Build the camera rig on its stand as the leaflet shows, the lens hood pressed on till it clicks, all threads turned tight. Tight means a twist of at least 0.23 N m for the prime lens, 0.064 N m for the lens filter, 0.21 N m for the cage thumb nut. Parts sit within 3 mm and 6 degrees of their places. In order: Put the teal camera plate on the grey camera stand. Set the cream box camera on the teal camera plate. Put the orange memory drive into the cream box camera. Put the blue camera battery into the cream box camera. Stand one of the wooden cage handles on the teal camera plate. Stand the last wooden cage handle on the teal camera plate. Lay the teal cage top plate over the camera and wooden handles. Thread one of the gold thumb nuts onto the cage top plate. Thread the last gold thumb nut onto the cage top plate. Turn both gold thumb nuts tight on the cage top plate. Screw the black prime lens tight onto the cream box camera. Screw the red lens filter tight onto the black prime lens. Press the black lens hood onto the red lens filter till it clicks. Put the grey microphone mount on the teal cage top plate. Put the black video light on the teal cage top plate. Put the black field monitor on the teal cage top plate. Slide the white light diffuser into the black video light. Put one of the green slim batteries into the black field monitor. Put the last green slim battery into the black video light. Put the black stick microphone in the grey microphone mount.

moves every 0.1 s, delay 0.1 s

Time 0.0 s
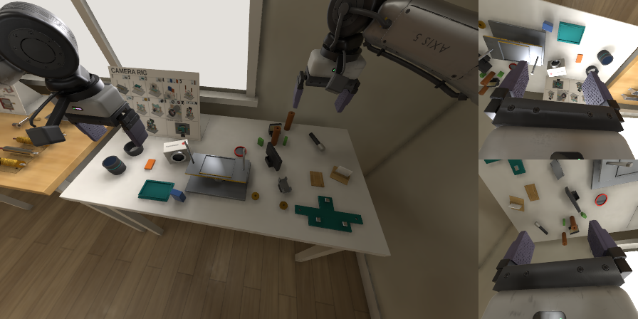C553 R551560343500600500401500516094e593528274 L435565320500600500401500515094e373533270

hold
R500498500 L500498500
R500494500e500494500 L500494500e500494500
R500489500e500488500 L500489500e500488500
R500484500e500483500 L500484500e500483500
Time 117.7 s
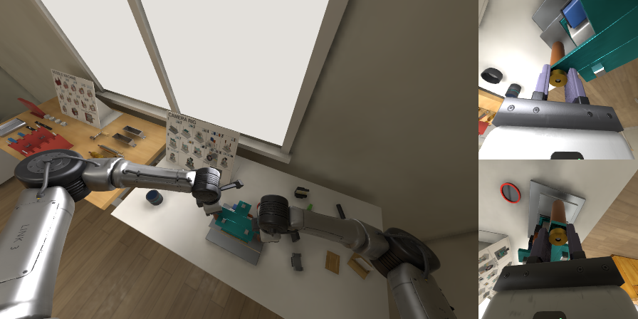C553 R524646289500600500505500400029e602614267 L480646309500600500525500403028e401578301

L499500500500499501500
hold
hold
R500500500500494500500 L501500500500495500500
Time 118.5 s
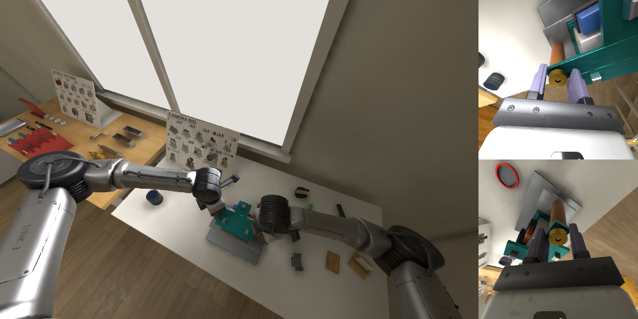C553 R524646289500600500543500410037e603611269 L480646309500600500559500419038e401580301

R500500500500441500500 L500500500500444500500e500505499
R500500500500441500500 L500500500500443500500
R500500500500441500500 L499500500500443500500
R500500500500441500500e501482507 L500501500500444500500
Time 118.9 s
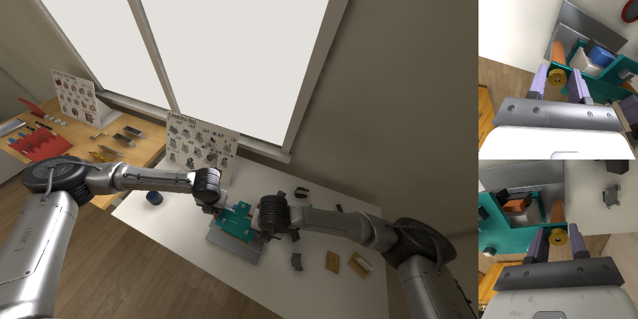C553 R524646289500600500597500477037e604604271 L480646309500600500600500492038e400583300

R500500500500441500500 L500500500500444500500
R500499500500441500500 L500500500500443500500e498507498
R500499500500441500500 L500500500500444500500
R500500500500441500500 L500500500500444500500
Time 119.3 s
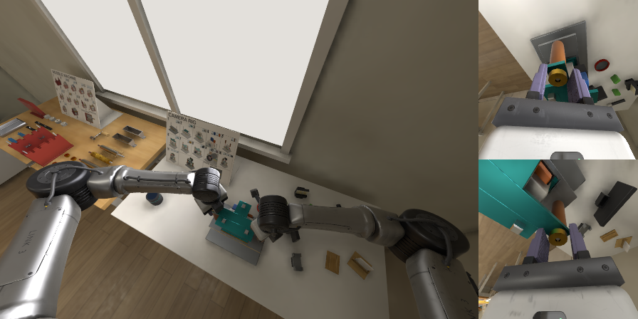C553 R524646289500600500578500562037e605597274 L480646309500600500571500570038e400587299

R500500500500441500500 L500500499500443500500e499507498
R500500500500441500500 L500500500500444500500
R500500500500441500500 L500500500500444500500
R500500500499441500500 L501500500500443499500
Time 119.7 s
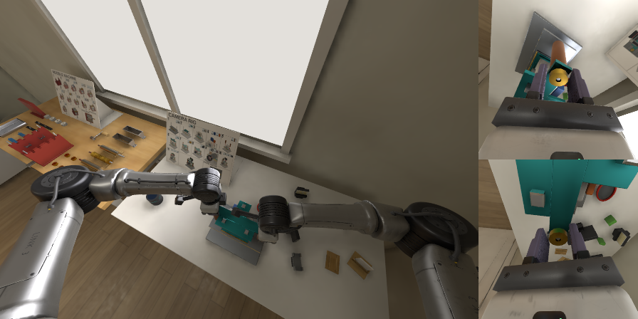C553 R524646289500600501501499600037e605591276 L480646309499600500494499600038e400590298

R500499500500441500500 L500500500500444499500e499509497
R500500500500441500500 L500500500500444500500
R500500500500440500500e498486504 L500500500500443500500
R500500500500440500500 L500500500500443500500e500507498
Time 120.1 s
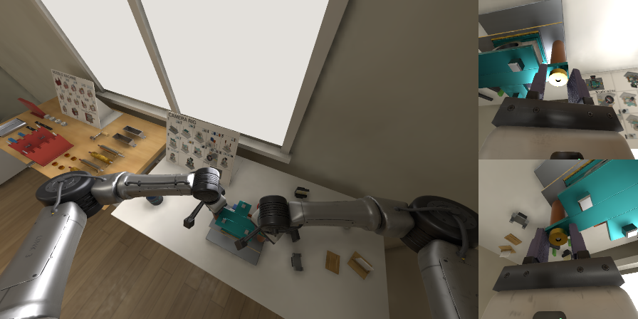C553 R524646289500600500422500563037e604586277 L480646309500600500421500561038e399595297

R500500500500441500500 L500500500500444500500
R500500500500441500500 L500500500500444500500
R500500500500441500500 L500501500500444499500
R500499500500441500500 L500500500500443499500e500510496
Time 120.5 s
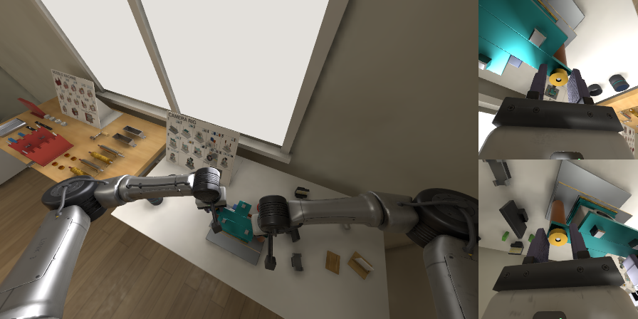C553 R524646289500600500402500478037e603581279 L480646309500600500402500480038e399599296

R500499501500441500500 L500500500500443500500
R500500501500447500500 L500500500500444500500
R500500500500468500500e497492502 L500500499500444500500e501510496
R500500499500489500487 L500500499500449500487
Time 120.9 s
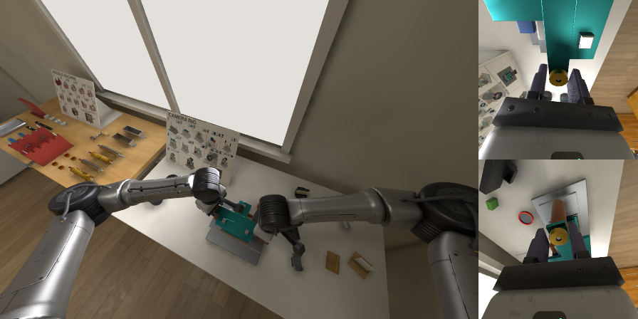C553 R524646289500600500453500412037e602576280 L480646309500600500451500413038e400604294

L500500500500470500500
L500501500500490500500
hold
hold
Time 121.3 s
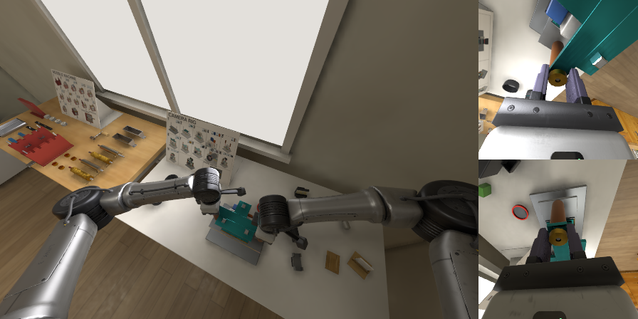C553 R524646289500600500462500407028e602575280 L480646309500600500498500400030e400607293

hold
R500500500500506500500 L500500500500506500500
R500500500500528500500 L500500500500526500500
R500500500500549500500 L500500500500546500500
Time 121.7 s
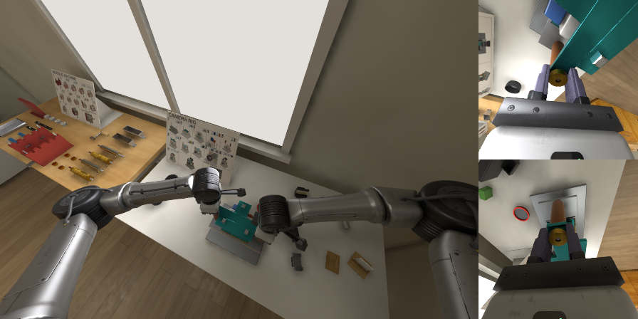C553 R524646289500600500454500411028e602575280 L480646309500600500489500401029e400606293

R500500500500557500500 L500500500500555500500e499487505
R500500500500559500500 L500500500500557500500
R500500501500560500500 L500500500500557500500
R500500501500559500500e501509498 L500500500500556500500
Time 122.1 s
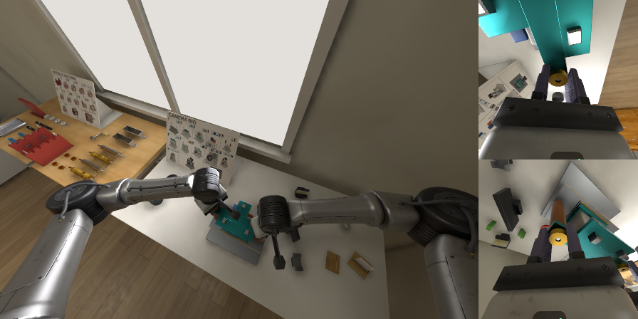C553 R524646289500600500403500477028e603580279 L480646309500600500420500441029e399602295

R500500500500559500500 L500500500500556500500
R500500500500559500500 L500500500500556500500e499488504
R500500500500559500500 L501500500500557500500
R500500500500559501500 L501500500500557500500
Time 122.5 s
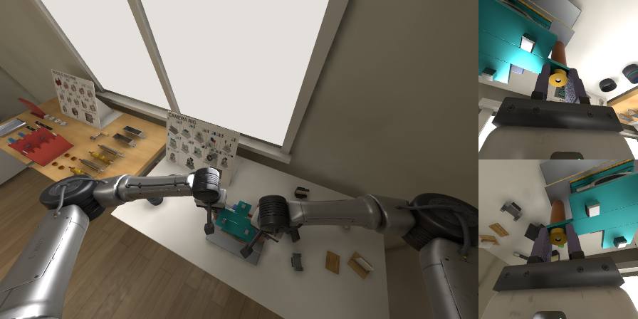C553 R524646289500600500422500562027e604585278 L480646309500600500402500522029e399597296

R500500500500559501500 L501500500500556500500
R500500500500559500500e501511497 L501500500500556500500e501489504
R500500500500559500500 L501500500500557500500
R500500500500559500500 L501500500500557500500
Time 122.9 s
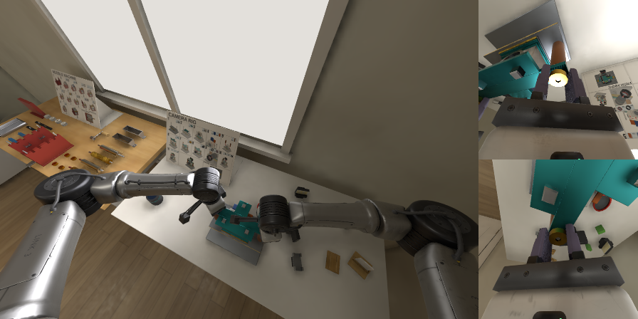C553 R525646289500600500500500600027e605590276 L480646309500600500453500588029e399593298

R500500500500559500500 L501500500500556500500
R500500500500559500500 L501500500500556500500e501489503
R500500500500560500500 L501500500500557500500
R500500501500560500500 L501500500500557500500
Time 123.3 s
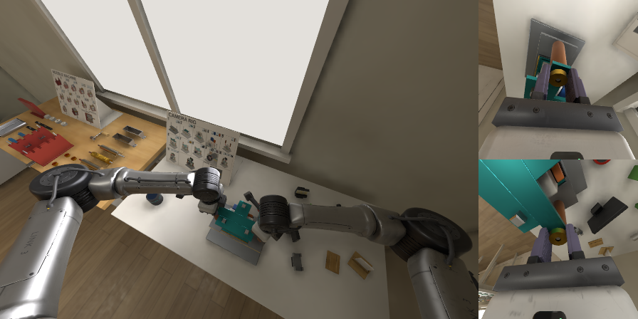C553 R525646289500600500585500553027e605598273 L480646309500600500545500589029e400588299

R500500501500559500500e499512496 L501500500500556500500
R500500501500559500500 L501500500500556500500
R500500501500559500500 L501500500500557500500
R500500501500559500500 L501500500500557500500e500491502
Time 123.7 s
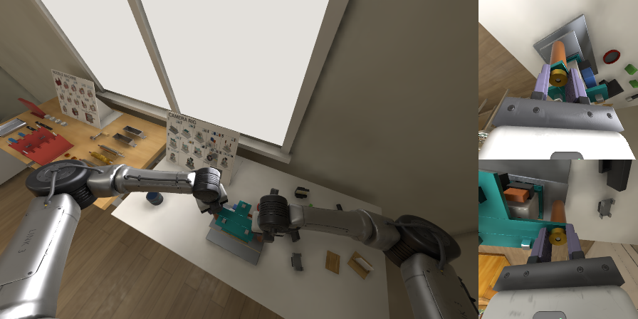C553 R524646289500600500598500478027e604603272 L480646309500600500594500534029e400586300

R500500501500559500500 L500500500500556500500
R501500501500559500500 L500500500500556500500
R501500501500559500500 L500500500500557500500e502492502
R501500500500554500500 L500500500500557500500
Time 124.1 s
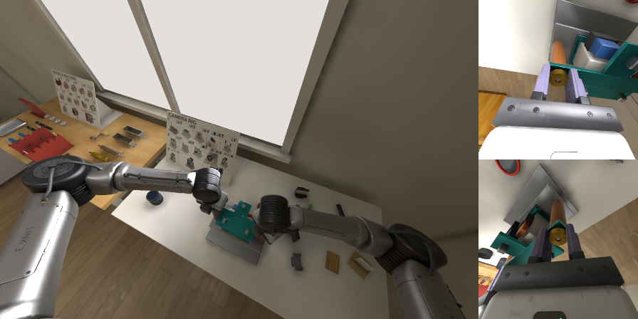C553 R524647289500600500544500410027e603610269 L480647309500600500587500451029e401582301

R501500500500532500500 L500500500500556500500
L500500500500551500500
R501500500500501499500 L500500500500530500500e500493501
L500500500500510500500
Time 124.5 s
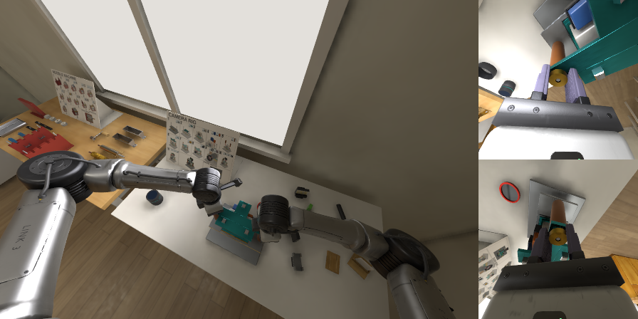C553 R524646289499600500505500400027e602615267 L480646309500600500529500404029e401579301

hold
R501500500500500500500
R501500500500500500510 L500500500500500500510
L500500500500500500508
hold
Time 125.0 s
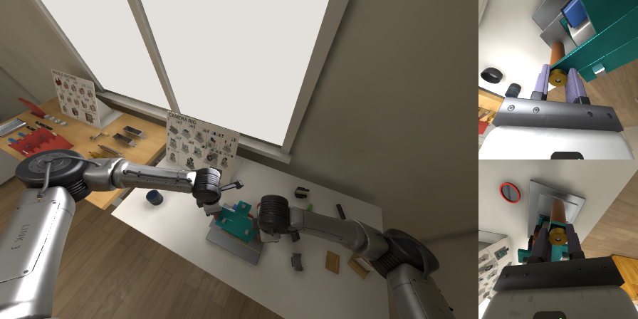C553 R524646289500600500505500400027e602615267 L480647309500600500525500403029e402578302

hold
hold
hold
R499501500500495500500 L500500500500494500500
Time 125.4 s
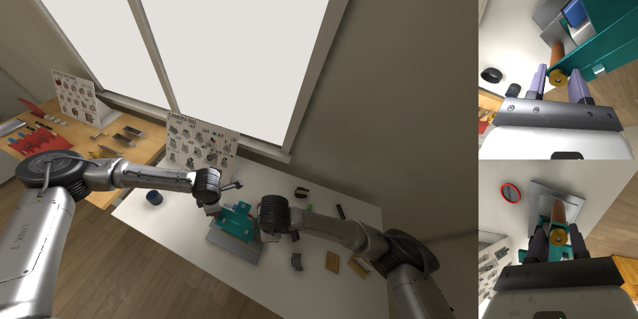C553 R525646289500600500505500400037e602615267 L480647309500600500525500403039e402578302

R500501500500476500500 L500500500500473500500
R500500500500457500500e504484507 L500500500500453500500
R500499500500449500500 L500500500500444500500
R500499500500449500500 L500500500500442500500
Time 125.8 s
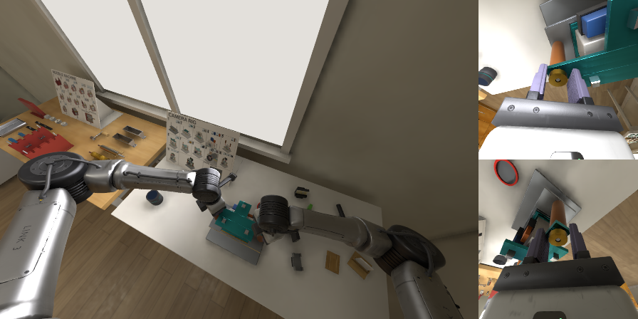C553 R525647289500600500548500412037e603612268 L480647309500600500568500426037e401580301

R500500500500449500500 L500500500500442500500e499505499
R500500500500448500500 L500500500500442500500
R500500500500449500500 L500500500500443500500
R500500500500449500500 L500500500500443500500
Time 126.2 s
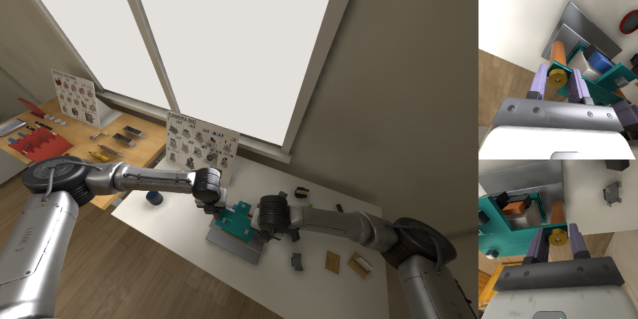C553 R524647289500600500596500471037e604605271 L480646309500600500600500505037e401583300

R500500500500448500500 L500500500500443500500
R500499500500448500500e503485505 L500500500500442500500
R500500500500449501500 L500500500500442500500
R500500500500454500500 L500500500500443500500e499507498
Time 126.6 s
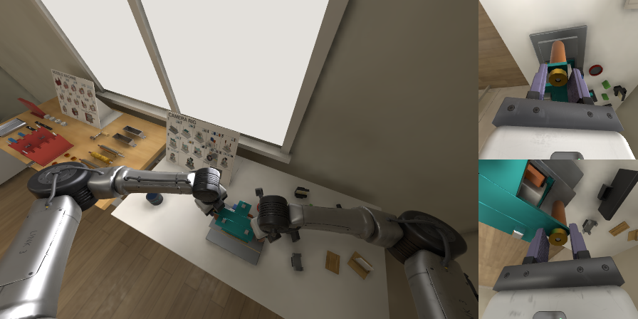C553 R524646289500600500588500547037e605599273 L480646309500600500560500580037e400587299

R500500500500472500500 L500501500500443500500
R500500500500491500495 L500500500500448500495
L500500499500469500500
R500499500500500500495 L500500500500490500495
